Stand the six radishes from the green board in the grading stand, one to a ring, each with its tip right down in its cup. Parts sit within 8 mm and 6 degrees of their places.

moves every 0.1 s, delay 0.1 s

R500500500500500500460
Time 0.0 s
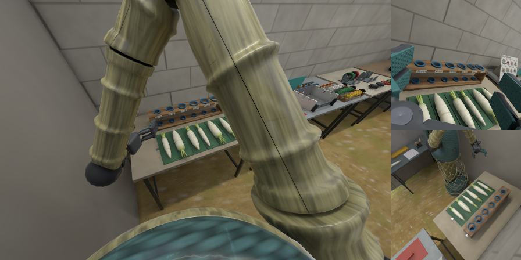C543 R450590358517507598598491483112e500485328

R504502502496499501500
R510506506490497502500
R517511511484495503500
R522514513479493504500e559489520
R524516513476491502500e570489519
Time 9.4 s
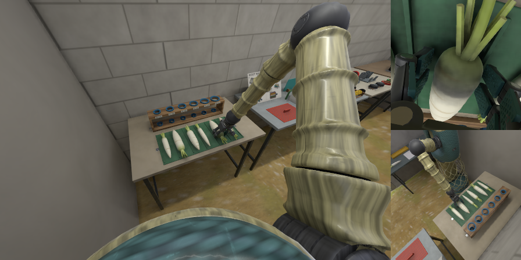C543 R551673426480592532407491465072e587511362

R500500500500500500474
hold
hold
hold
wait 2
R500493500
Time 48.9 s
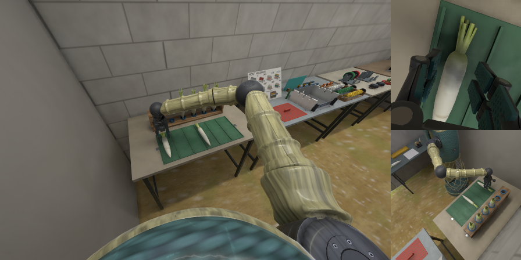C543 R450667411497600508592500539051e563571382

R500512501
hold
R500501500
R500500500
R500500500500501500474
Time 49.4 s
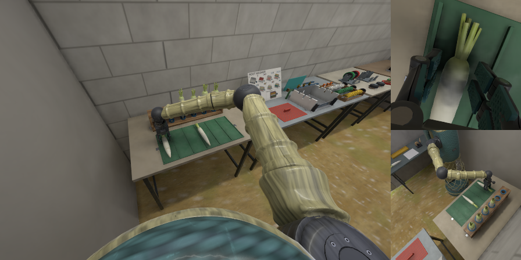C543 R450672412497600508592500539051e562573382

hold
hold
hold
hold
hold
R500494500507500503500
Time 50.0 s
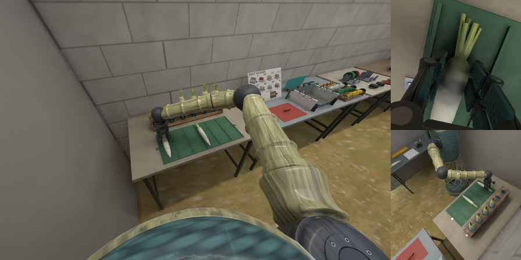C543 R450672412497600509592500538037e562573382

R499486501514500506500
R500474502521500508500e519481498
R499464504526500511500e522480497
R497456507530500513500e523480496
R496452510530499513500e519486496
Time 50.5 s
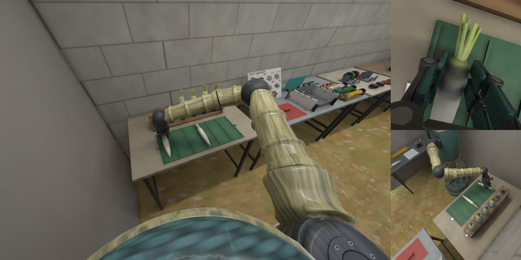C543 R450659414482588543593500538037e573563381

R497448514528499512500e519493497
R501446519526499511500e521493496
R505446523524499511500e522494495
R507449526522499510500e524498495
R508449529521499509500
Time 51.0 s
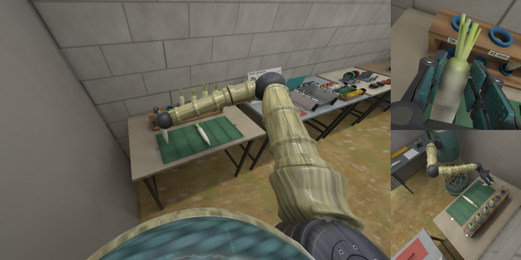C543 R450630423465551578592501540037e584559379

R509451531520499509500
R510453533518499508500
R511457534517500507500
R510463536515500507500
R507470537514499506500
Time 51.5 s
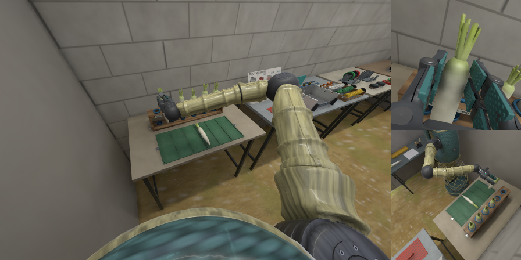C543 R455605441458516590591501542037e593560376

R505478538513499505500
R504487538511500505500
R502495535509500504500
R501501529507500503500
R500503517504500502500
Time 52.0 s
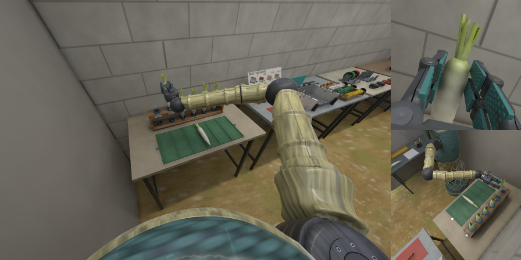C543 R457596461457494590590500543037e592566377

hold
hold
hold
R500509500501501500500
R500520501
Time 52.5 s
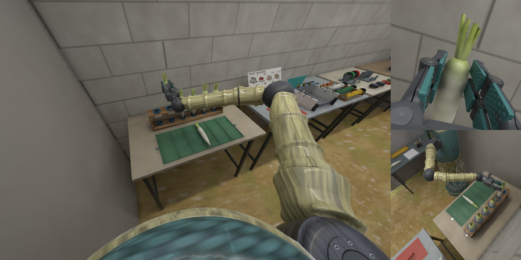C543 R457597464457491590590501543037e591568378

R500532500
R500540500501500500500
R500545500
R500546500
R500543500
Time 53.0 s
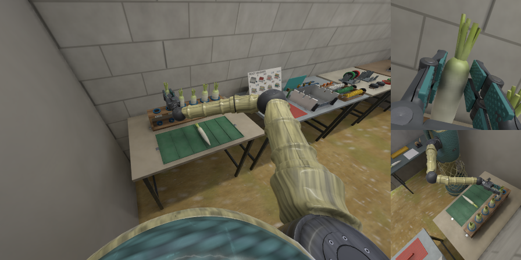C543 R457618464457489590590500543037e588581378

R500537499
R500528499
R500520500
R500512500
R500507499
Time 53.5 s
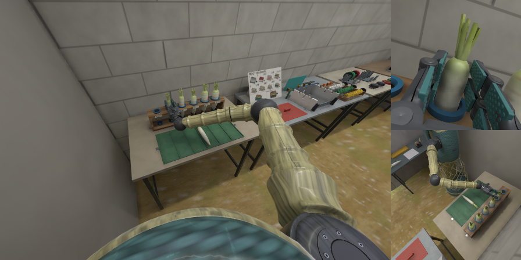C543 R457634464457489590590500543037e585590378

hold
hold
hold
R500501500499500500519
hold
hold
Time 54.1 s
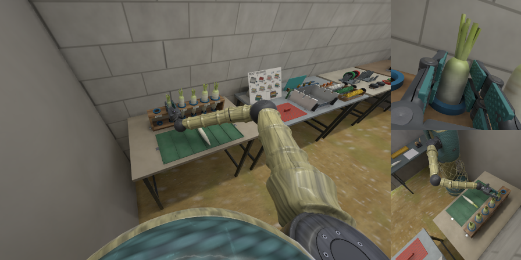C543 R457635464457490590590500543040e585590378

hold
hold
hold
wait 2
R503498492501500500500
R508496483
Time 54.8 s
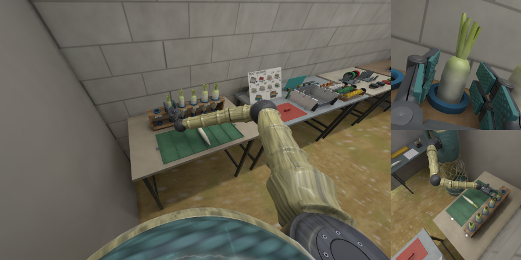C543 R457635463457490590590500543056e586590378

R513495474496500498500
R516496470491500496500
R520500471486502494500
R524505476482503492491
R528509480479504490500
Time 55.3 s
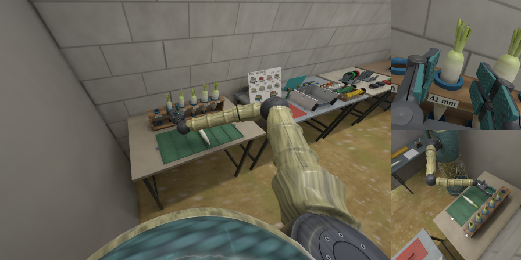C543 R466634449459507591591500541056e599580375

R531512483477504489500
R533514485476504488500
R536516487476504488500
R537518489476502488500
R537519491475501488500
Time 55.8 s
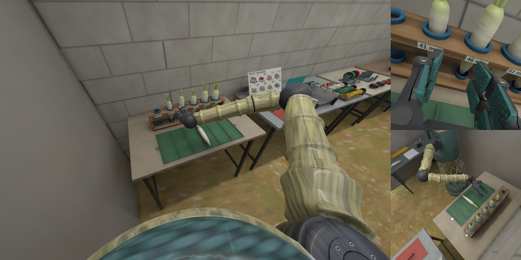C543 R484642440471551581594497535047e610563371

R536519493475501489500
R536518494475500490500
R535518494474499491500
R532517495475499492500
R529515496476500493500e499493499
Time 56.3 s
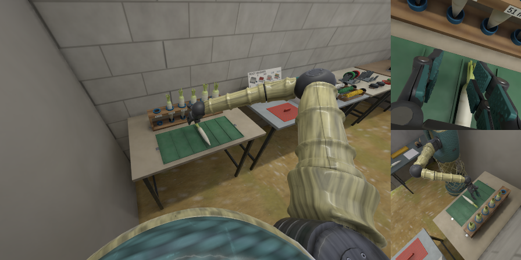C543 R504652436484586549593496537047e613550367

R525513497478500494500e499502501
R521511498482499495500
R516509498487499496500
R508505499493500497500
R502501500
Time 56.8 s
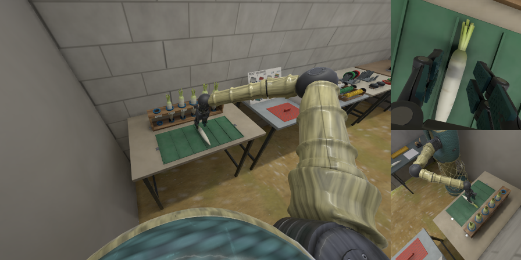C543 R516659434492598519592500539047e613551367

hold
hold
hold
hold
R500508501
R499517503
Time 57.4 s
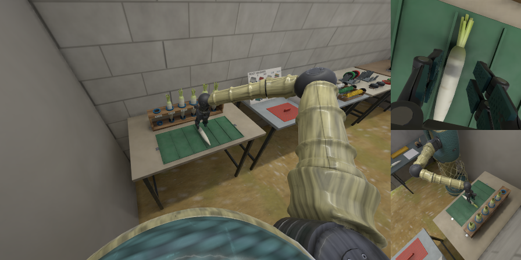C543 R516659435493598518592500539047e613552368

R498524504499500500500
R498527505
R499520504
R499511501
R499503501
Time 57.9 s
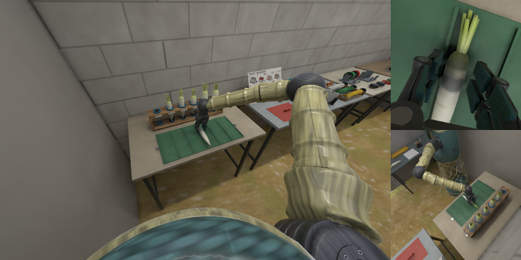C543 R515671437493598517592500539047e609557370

R500501500
hold
R500500499500501500474
hold
hold
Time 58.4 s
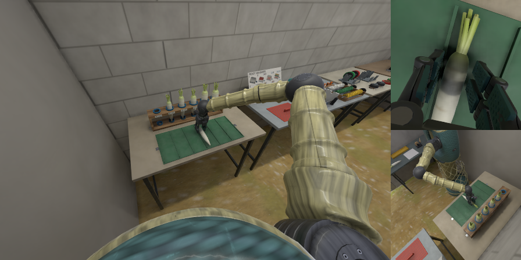C543 R515671437493598517593500538032e609557370

hold
hold
hold
R500494501506500502500
R500486502513500505500
R500475502519500508500e524486486
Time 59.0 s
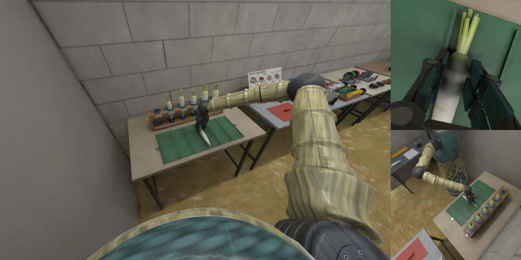C543 R515669437490596527593499538032e612555368

R499467502523500510500e524480484
R497464504524499510500
R495463506524499510500
R495462509525500511500
R486456510524499512500
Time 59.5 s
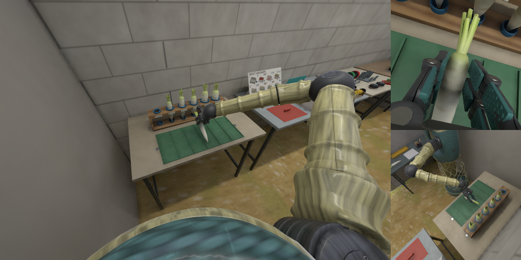C543 R513650440473571565592500538032e627554360

R475451510522497511500
R466450510520496510500
R460451510520497510500
R456454509519497509500
R454457508518497509500
